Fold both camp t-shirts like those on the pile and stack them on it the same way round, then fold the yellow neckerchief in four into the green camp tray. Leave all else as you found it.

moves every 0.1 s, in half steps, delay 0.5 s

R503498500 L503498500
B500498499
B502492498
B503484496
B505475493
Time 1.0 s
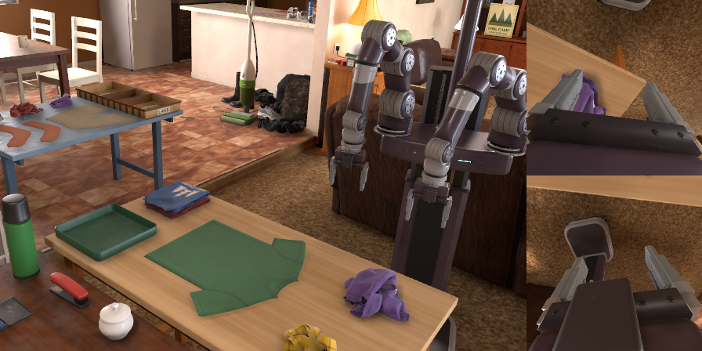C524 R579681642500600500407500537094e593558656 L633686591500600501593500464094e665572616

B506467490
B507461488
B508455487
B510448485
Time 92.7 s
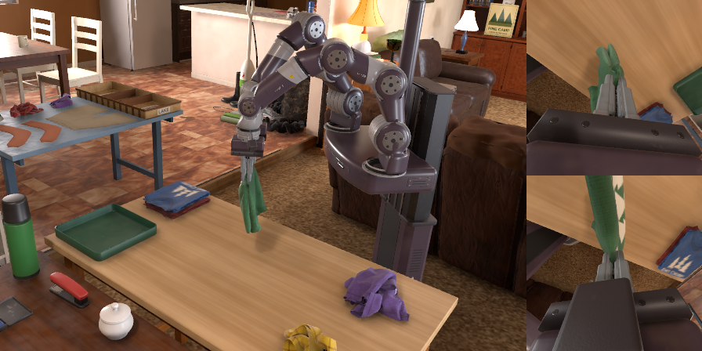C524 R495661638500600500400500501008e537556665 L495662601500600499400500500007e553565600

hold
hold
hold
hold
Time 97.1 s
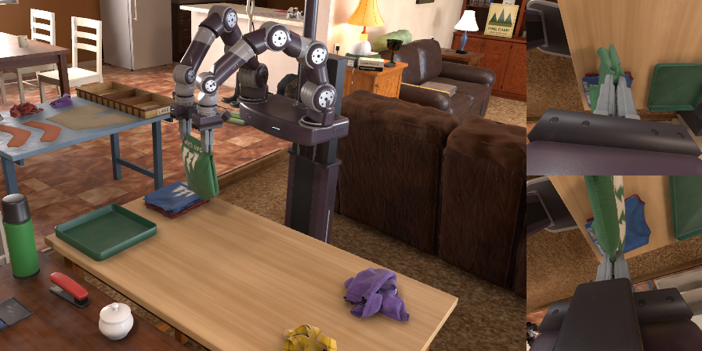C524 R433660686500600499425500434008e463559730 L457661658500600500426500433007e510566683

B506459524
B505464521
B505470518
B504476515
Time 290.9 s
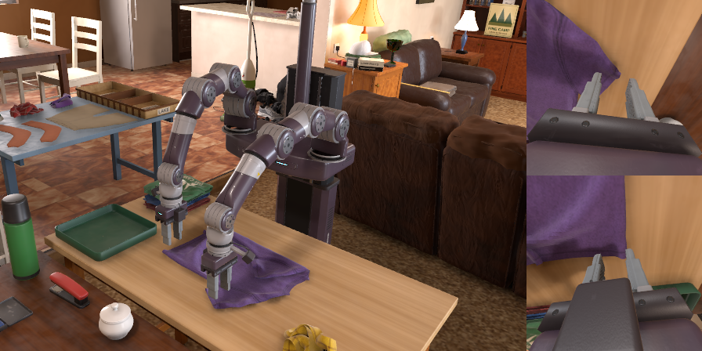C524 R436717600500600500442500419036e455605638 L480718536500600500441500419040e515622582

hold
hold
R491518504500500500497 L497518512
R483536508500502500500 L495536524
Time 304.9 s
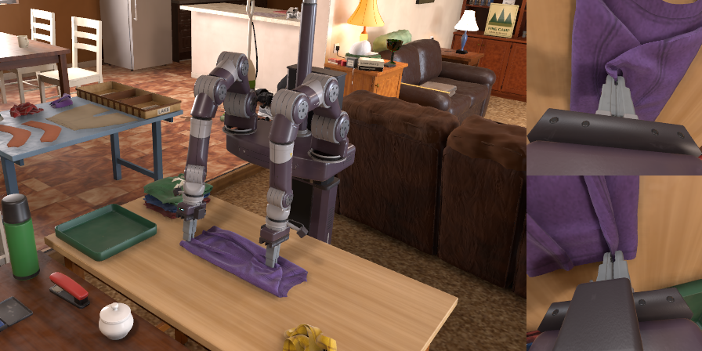C524 R446727619490599486442483420006e462606650 L517728586494599492441490420003e524601595

L501498502
R502500503502500499500 L501498502
R505502506505500496500 L506500508503500498500
R507504512510500493500 L512502516506500495500
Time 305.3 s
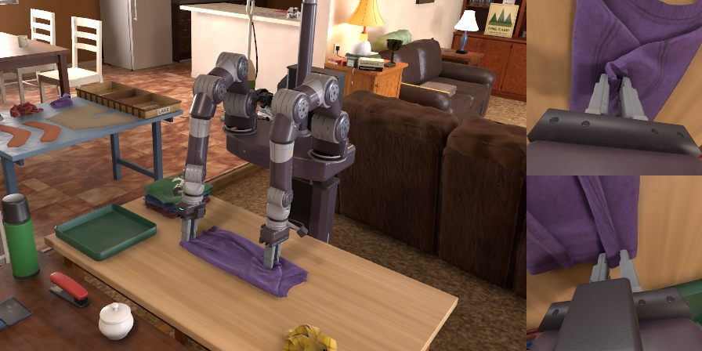C524 R446726619491599487442484420021e462605649 L517727586494599492442490419020e524600595

R512504519512500493500 L515502524506500495500
R517502525512500493500 L519502528506500495500
R521498527508500494500 L524500532505500496500
R522494529506500495500 L523494530505500496500
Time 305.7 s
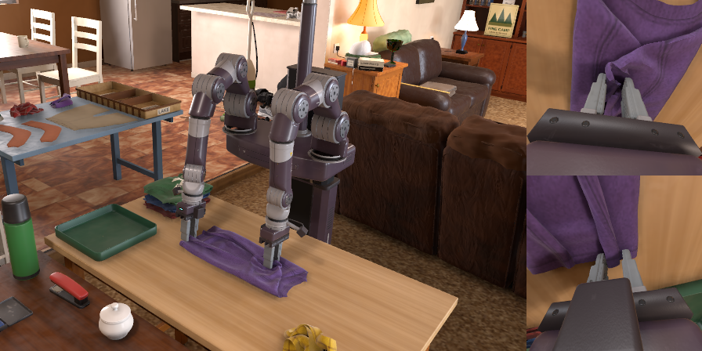C524 R446726619492599489441486420027e461604647 L517727586495600493442491419027e524600595

R519484525505500496500 L514484522
R514472522 L506470518
R512452519 L500450513
R511440514 L496438511
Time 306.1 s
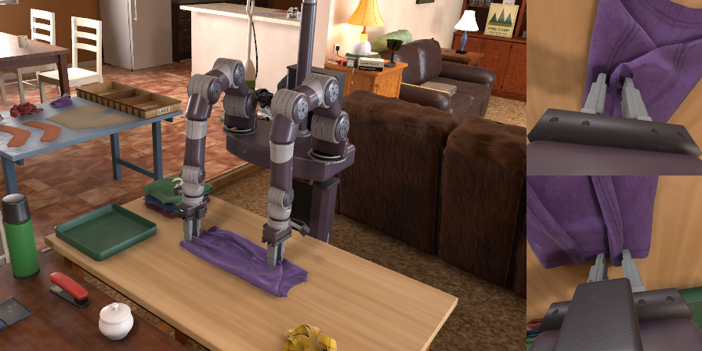C524 R449727623498600497441496420027e459603642 L521728591498600498441497419027e524600595

R507460510 L497456510
R504486505
R500498500
hold
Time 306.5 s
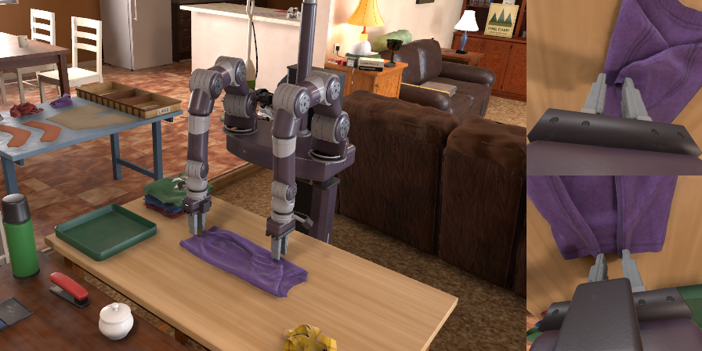C524 R452723628500600500441499419027e460599643 L523723595500600499441499419027e525597597

hold
L501498502
R502496506500506500503e501500502 L488496504500508500503e482498496
R506496511500520500500 L464492509500520500500
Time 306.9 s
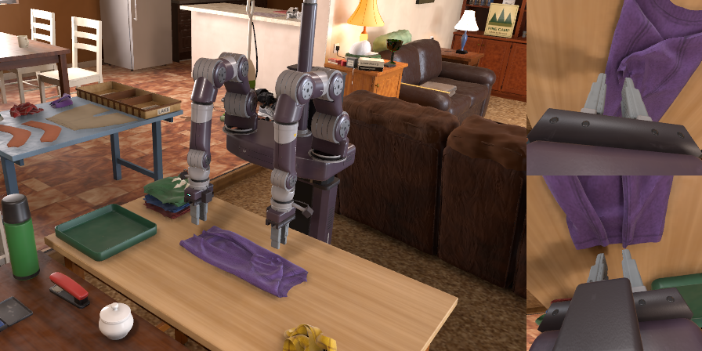C524 R454716630500600500441499419027e462592646 L522716597500600499441499419027e526589601

R507496512500530500500 L450492513500528500500
R508496514500532500500 L445492514500532500500
R510494513500530500500 L445492514500532500500
R510494513500530500500 L448492514500532500500
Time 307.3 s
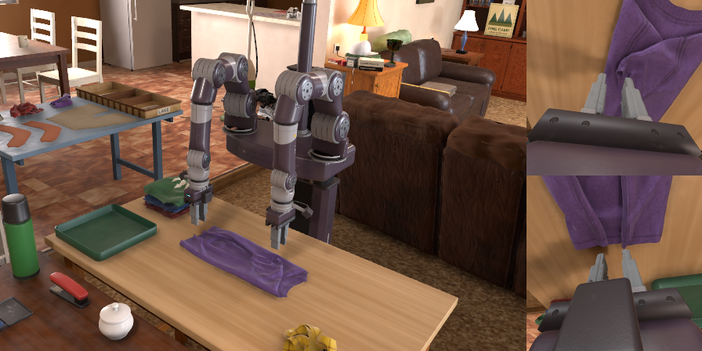C524 R454715630500600500439500420030e462591647 L521715597500600500439500420030e525588601

R508496511500532500503 L448494514500532500503
R508498511500532500500 L446496516500532500500
R508498511500530500503 L446496516500532500504
R508496511500530500500 L448496514500532503500
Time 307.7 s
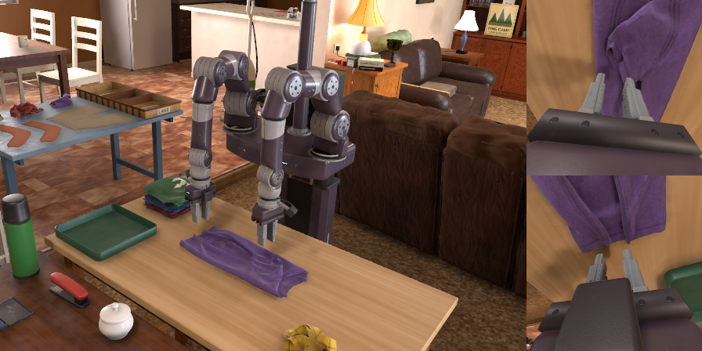C524 R455715632500600500423500437030e463590647 L509714599500600500423500436030e518587606

R508496511500530500500 L450498513500530503500
R507498510500530500500 L450498513500530500500
R506500508500524500500 L460496510500524500500
R504500505500512500500 L481498505501512502500
